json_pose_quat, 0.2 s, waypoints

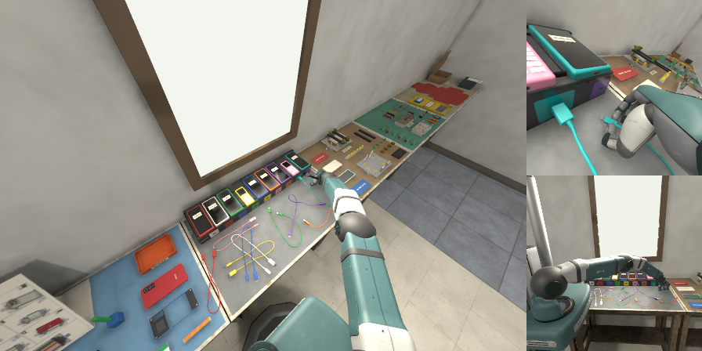R 621 562 -4, -10 29 -95, 93 36 1, 2, tips 18 33 106, 18 57 108, 6 43 74. Base. Head 52 50. Camera -13 233 825, 40 51 -77, 79 -62 0
{"arm": {"position": [0.621, 0.562, -0.004], "rotation": [0.125, -0.559, -0.814, -0.094], "gripper": 0.002, "thumb": [0.018, 0.033, 0.106], "index": [0.018, 0.057, 0.108], "middle": [0.006, 0.043, 0.074]}, "base": [0.000, 0.000, 0.000], "head": [0.908, 0.873]}

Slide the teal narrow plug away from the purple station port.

{"arm": {"position": [0.621, 0.562, -0.011], "rotation": [0.126, -0.558, -0.815, -0.094], "gripper": 0.000, "thumb": [0.018, 0.035, 0.105], "index": [0.019, 0.054, 0.106], "middle": [0.006, 0.043, 0.073]}}
